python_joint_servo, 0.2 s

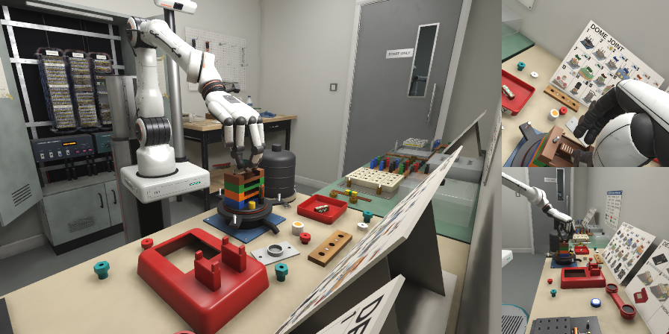R joints -2 -7 122 -1 26 -14, 602 49 175, 10 1 -99, 99 8 10, 18, tips 21 46 176, 33 85 178, 9 86 178, -14 60 80, -31 59 73. Torso joints 465. Base. Camera 1123 -361 361, -74 61 -29, 63 77 1
arm.servo_j([-0.033, -0.117, 2.127, -0.011, 0.449, -0.245])
arm.gripper.move(0.018)
arm.move_thumb(0.021, 0.046, 0.176)
arm.move_index(0.033, 0.085, 0.178)
arm.move_middle(0.009, 0.086, 0.178)
arm.move_ring(-0.014, 0.060, 0.080)
arm.move_little(-0.031, 0.059, 0.073)
torso.move(0.465)
base.move(0.000, 0.000, 0.000)

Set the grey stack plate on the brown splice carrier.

arm.servo_j([-0.031, -0.121, 2.084, -0.043, 0.505, -0.239])
arm.gripper.move(0.017)
arm.move_thumb(0.021, 0.048, 0.176)
arm.move_index(0.033, 0.086, 0.178)
arm.move_ring(-0.013, 0.055, 0.087)
arm.move_little(-0.031, 0.056, 0.081)
